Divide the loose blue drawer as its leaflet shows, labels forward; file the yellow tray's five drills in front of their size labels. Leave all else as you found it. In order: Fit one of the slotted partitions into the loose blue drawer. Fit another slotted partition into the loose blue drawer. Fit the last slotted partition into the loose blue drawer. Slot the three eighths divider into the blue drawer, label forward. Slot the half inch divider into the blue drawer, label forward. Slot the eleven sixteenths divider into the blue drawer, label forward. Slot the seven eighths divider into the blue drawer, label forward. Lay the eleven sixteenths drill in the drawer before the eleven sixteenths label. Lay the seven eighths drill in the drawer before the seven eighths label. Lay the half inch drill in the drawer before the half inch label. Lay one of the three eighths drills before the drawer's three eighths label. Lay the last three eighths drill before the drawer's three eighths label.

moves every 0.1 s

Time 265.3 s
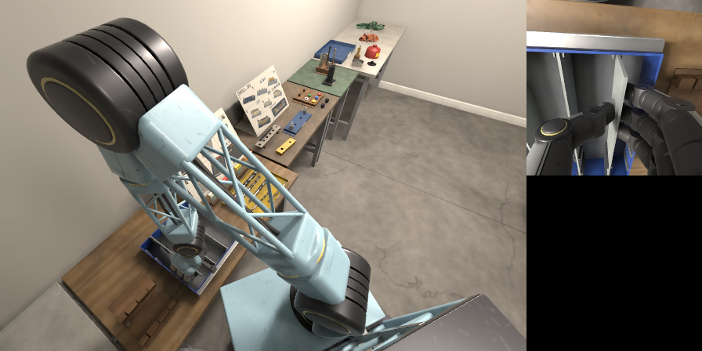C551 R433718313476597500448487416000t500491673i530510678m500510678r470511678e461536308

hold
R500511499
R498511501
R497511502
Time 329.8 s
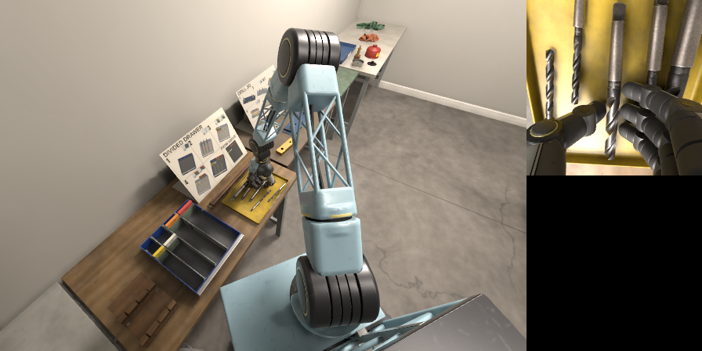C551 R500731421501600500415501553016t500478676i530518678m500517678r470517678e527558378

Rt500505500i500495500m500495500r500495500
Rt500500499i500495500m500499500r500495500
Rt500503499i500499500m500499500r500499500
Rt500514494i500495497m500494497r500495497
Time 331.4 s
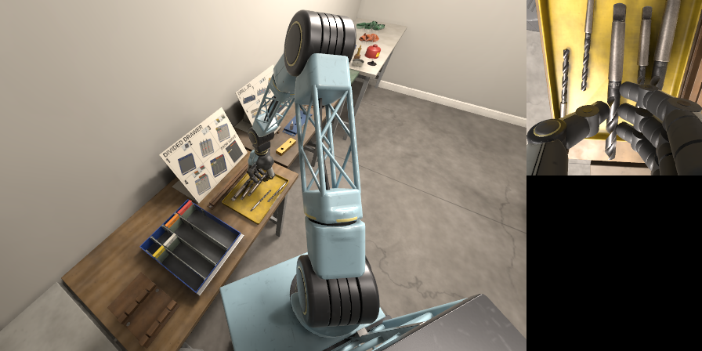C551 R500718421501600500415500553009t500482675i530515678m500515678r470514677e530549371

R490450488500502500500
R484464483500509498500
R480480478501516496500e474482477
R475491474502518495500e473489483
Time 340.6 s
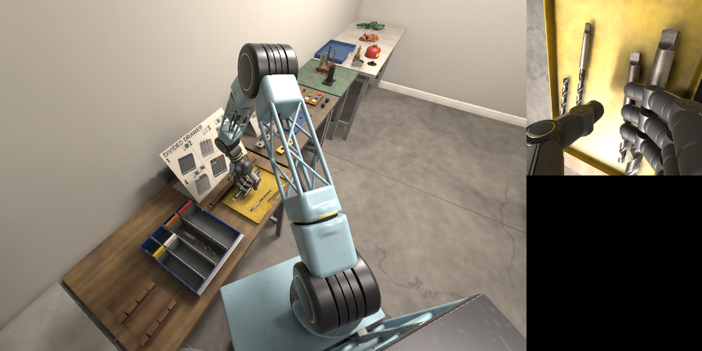C551 R487726412533593483418537543021t500474676i530520677m500519676r470520677e505564377

R523494488i500505502r500506502e514488496
R520484490i500505502m500508503r500506502
R508480497i500502501m500503501r500501500
R493484503i500499500m500499500
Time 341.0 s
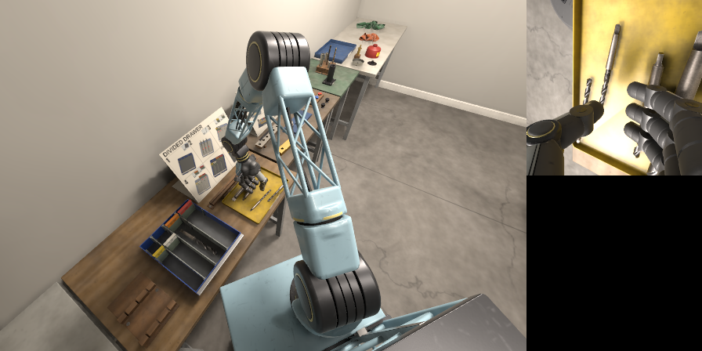C551 R494720409533593483418537543028t500474676i530525679m500526679r470526679e510558374

R484494509i500499499m500498499r500498499
R483501510
R489503505
R496502501
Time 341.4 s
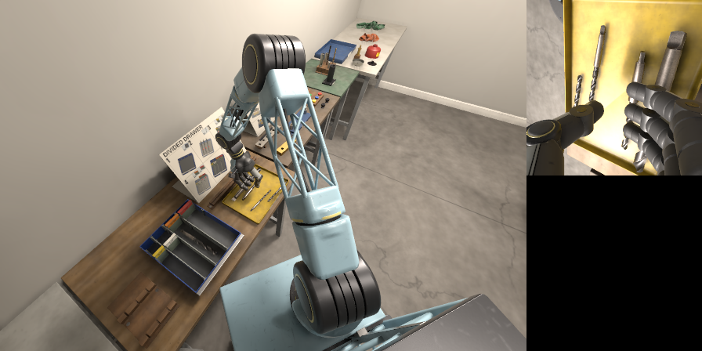C551 R488719411533593482418538543026t500474676i530524678m500524678r470524678e508560375

hold
hold
R499507502500503501500
R498515503501505501500
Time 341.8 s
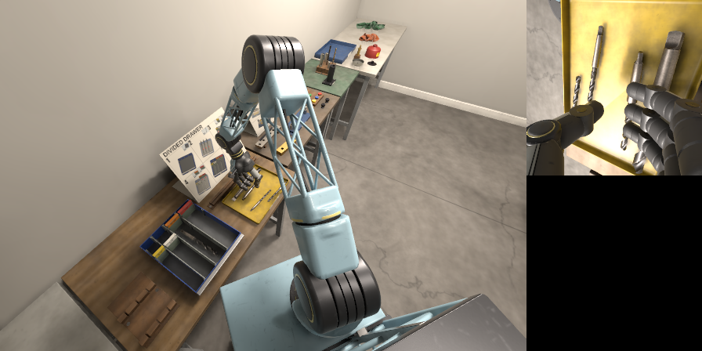C551 R487721412532593482418537544026t500474676i530524678m500524678r470524678e507561376

R498519503501504500500
R499518501
R500511500
hold
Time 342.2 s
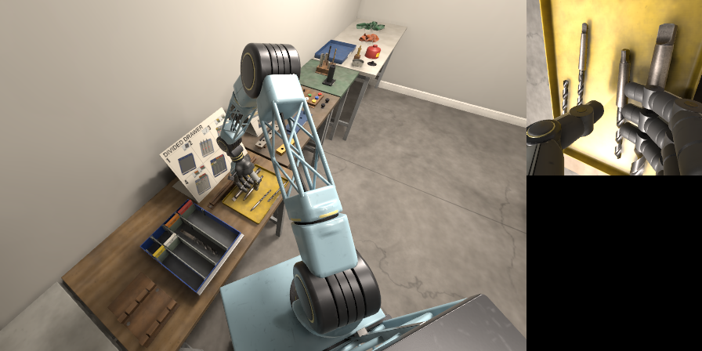C551 R486726413531594482420535548023t500474676i530521677m500520677r470520677e506565378

R504508498m500504501r500504501
R507508497i500504502r500505502
R510508495i500505502m500506502r500506502
R511508494r500507502
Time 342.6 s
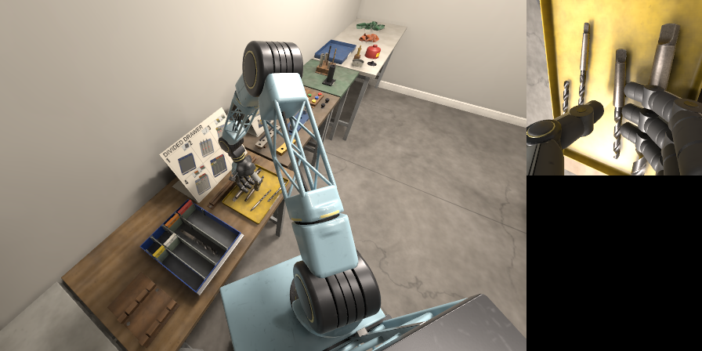C551 R488726412529594483419534548023t500474676i530521677m500521677r470521677e507563378

R511508494i500505502m500506502
R510507495i500505502m500506502r500507502
R508506495i500504501m500505501
R506504496
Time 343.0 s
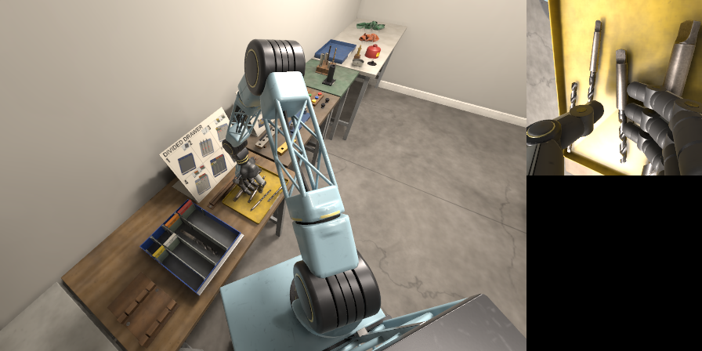C551 R492728410530594483420535548028t500474676i530526679m500525679r470524679e508563377

R504502497i500499499r500504501
R502499498i500498499
R500494499i500498499r500501500
R498488501m500498499r500498499
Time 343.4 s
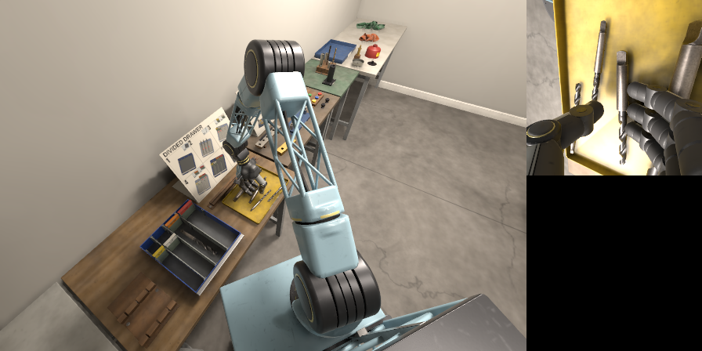C551 R493728409531593482420536548030t500474676i530525679m500527679r470528679e508562377

R495483506i500499500m500497499r500496499
R492482512i500499500m500497499
R486487523499501500500
R481494531
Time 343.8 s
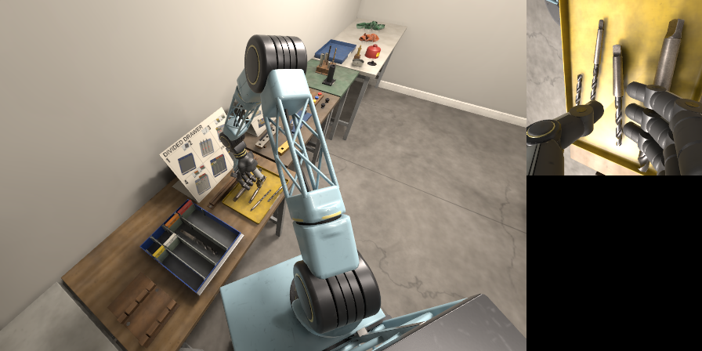C551 R490721413531593482420536548028t500474676i530524678m500525678r470525679e509561376

R481498530500501500500m500499500
R485499522e497513508
R492499511
hold
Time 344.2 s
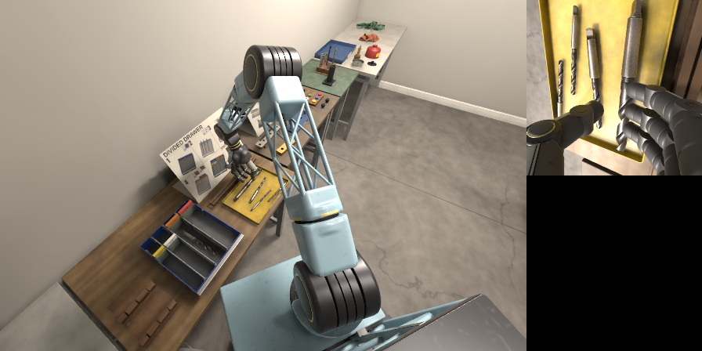C551 R483720424531593481421537549027t500474676i530524678m500524678r470524679e507567380

R500500500
hold
R501501500
R503507500
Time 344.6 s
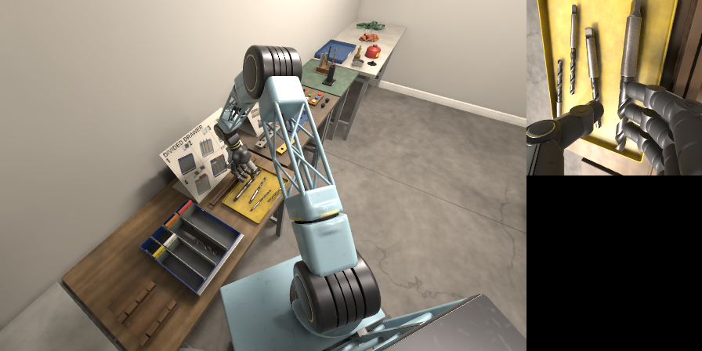C551 R483720424531593481421536549026t500474676i530524678m500524678r470524679e507567379

R504512499500500499500
R503515499
R500514500
R500509500
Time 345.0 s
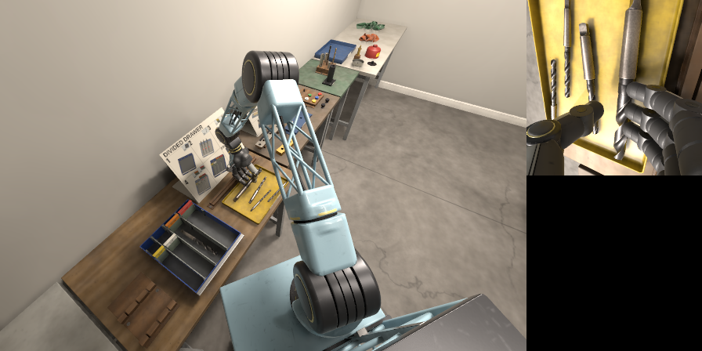C551 R484726424532593481421537549026t500474676i530524678m500524678r470524679e506571381

hold
R502501499
R502501499
R501496500
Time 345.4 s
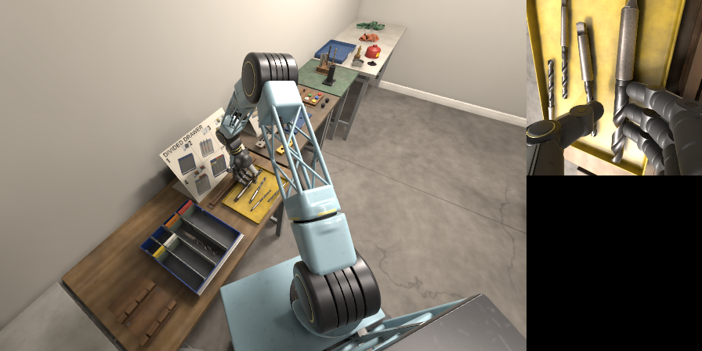C551 R484727424532593481421537549026t500474676i530524678m500524678r470524678e506571382

R499489501
R499486501501500503500
R501488501503500506500
R504493501506500509500
